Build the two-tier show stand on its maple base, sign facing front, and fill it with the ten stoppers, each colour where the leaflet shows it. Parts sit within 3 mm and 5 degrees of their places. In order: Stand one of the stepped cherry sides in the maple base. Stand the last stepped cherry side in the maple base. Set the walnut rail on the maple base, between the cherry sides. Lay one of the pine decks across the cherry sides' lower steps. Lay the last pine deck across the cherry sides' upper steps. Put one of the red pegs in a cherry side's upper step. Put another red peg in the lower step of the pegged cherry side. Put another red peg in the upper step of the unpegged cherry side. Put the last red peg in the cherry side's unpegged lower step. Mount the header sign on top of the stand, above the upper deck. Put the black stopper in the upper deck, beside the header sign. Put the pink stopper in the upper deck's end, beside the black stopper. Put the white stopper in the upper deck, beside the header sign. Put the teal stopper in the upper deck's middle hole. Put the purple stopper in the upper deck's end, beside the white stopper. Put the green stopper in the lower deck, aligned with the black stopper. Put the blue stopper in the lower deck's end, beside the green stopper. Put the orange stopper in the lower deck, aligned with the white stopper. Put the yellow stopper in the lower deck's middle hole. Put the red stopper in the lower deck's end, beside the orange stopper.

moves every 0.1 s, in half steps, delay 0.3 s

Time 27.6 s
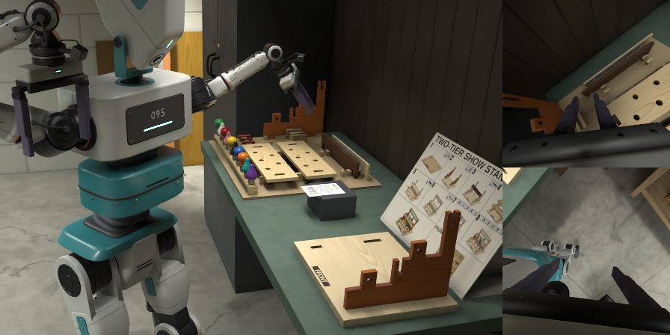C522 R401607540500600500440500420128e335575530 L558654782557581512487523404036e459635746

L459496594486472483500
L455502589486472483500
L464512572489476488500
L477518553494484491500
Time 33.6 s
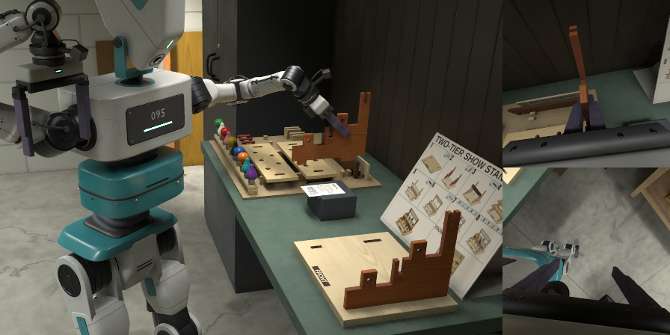C522 R401607540500600499440500420128e335575530 L579649697569570520524504403012e489628742

L499496391
L499498389
L500498389e568434414
L500496389e560440406
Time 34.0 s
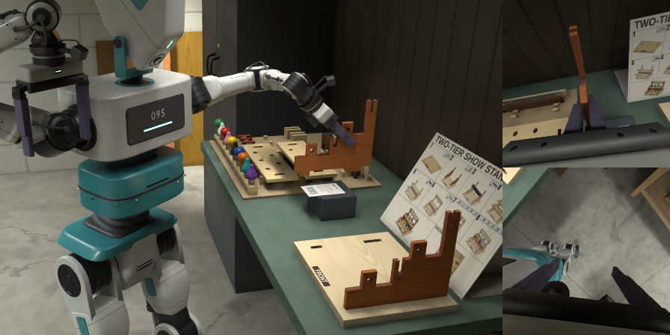C522 R401607540500600499440500420128e335575530 L579649673568570520524504403012e508613732

L501496391e550450400
L501500391e542460398
L503504390
L503514392
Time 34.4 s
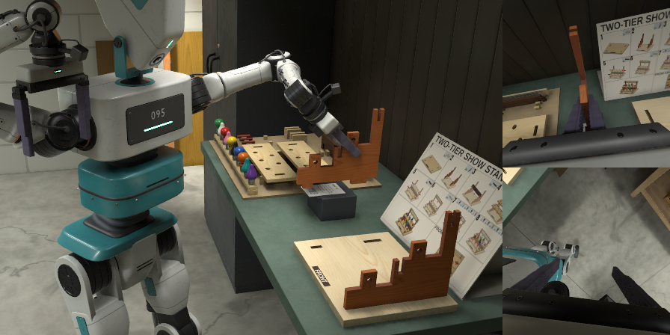C522 R401607540500600499440500420128e335575530 L580649651568570520525504403012e523599712

L502522395
L504526394
L506530396e506506396
L507536400e499510400
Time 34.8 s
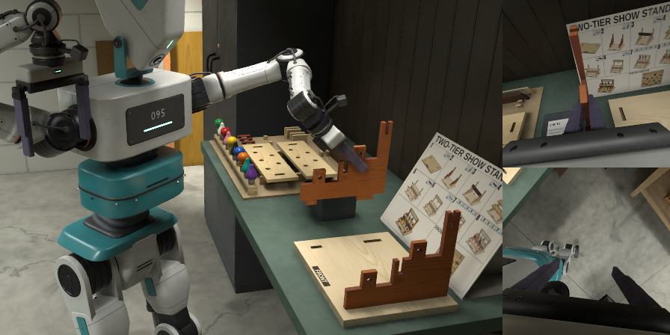C522 R401607540500600499440500420128e335575530 L580651627568570520525504403012e532592688

L505544419
L506548445
L504538472
L502518491
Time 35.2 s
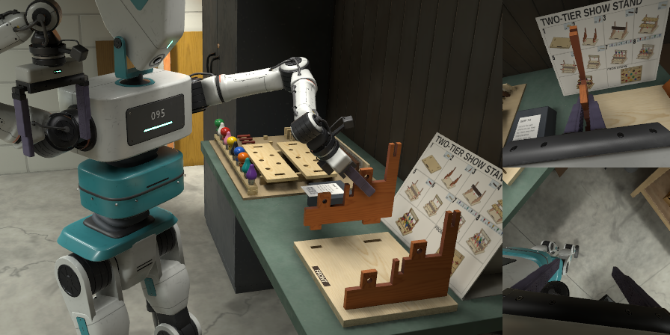C522 R401607540500600499440500420128e335575530 L581658604568570520525504403012e534594664

hold
hold
hold
L499502504496500501500
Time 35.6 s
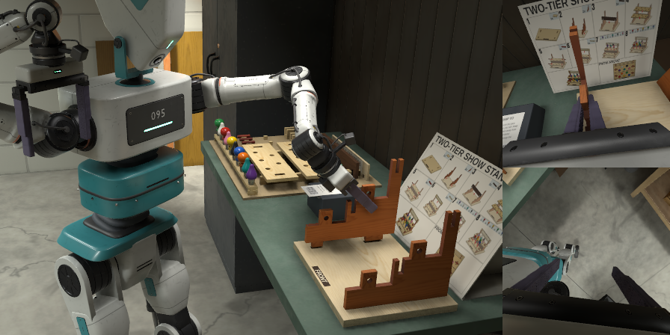C522 R401607540500600499440500420128e335575530 L582666596568570520524504403012e533599655

L500504508492498500500
L499506506
L499508502
L500510500
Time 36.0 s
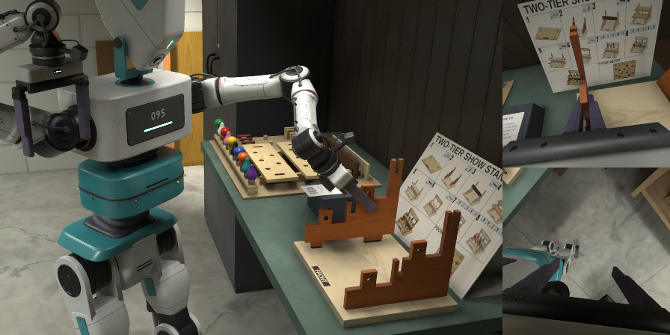C522 R401607540500600500440500420128e335575530 L582666596568571518524502403012e534599656

L500510500
L500506500
hold
hold
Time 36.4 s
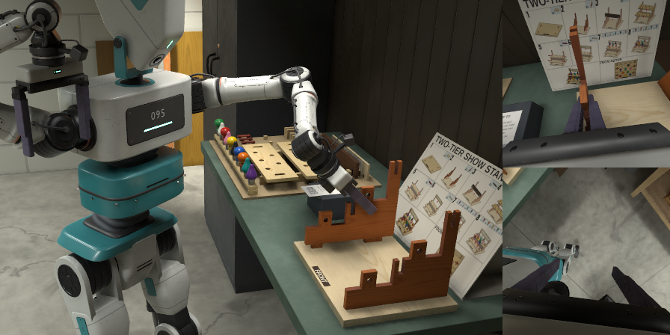C522 R401607540500600500440500420128e335575530 L582668597568571517525500403012e534600658

L500504500
L500510498
L500512498
L500508500
L500504500
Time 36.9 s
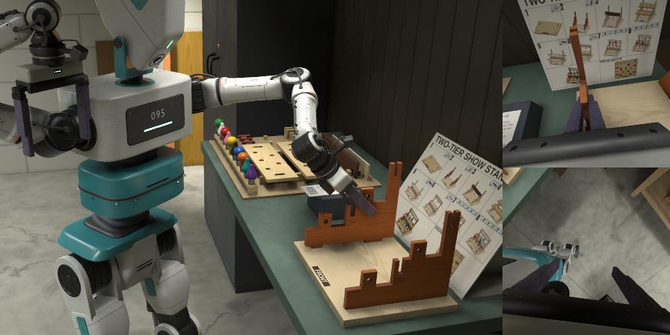C522 R401607540500600500440500420128e335575530 L582669597568571517525500403012e534601658

hold
hold
L500502500500500500518
hold
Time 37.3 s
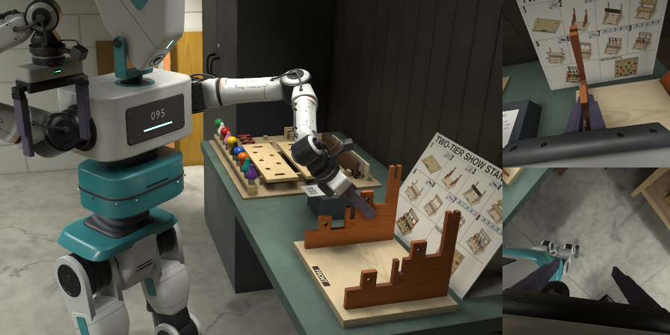C522 R401607540500600500440500420128e335575530 L582671597568571517524500403012e534602657

hold
hold
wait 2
L491490498
L471470492e495476497
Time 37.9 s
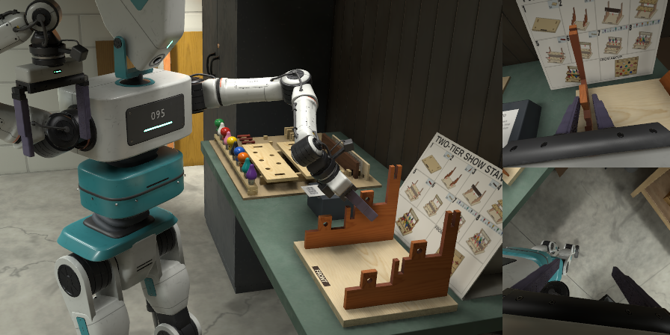C522 R401607540500600500440500420128e335575530 L582671597568571517524500403030e534602657

L455446492
L448426496500502502500
L460418514503510505500
L483422543507518511500
